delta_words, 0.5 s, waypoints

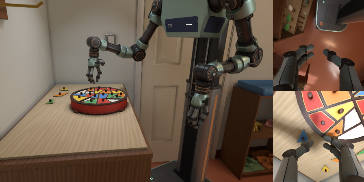R -257 273 1113, 0 100 0, -48 0 -88, 25, tips 0 -22 145, 12 21 146, -12 20 146. L 286 364 731, 0 100 0, 85 0 53, 25, tips 0 21 145, 12 -20 147, -12 -20 147. Base. Camera 382, 1 29 96, 100 -3 0

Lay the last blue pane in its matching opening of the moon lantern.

R right 12 down 47 away 79 cw 5t500500500i500499500m500500500 L away 1 tipaway 0 close 1t500500500i500500500m500500500 B500500500
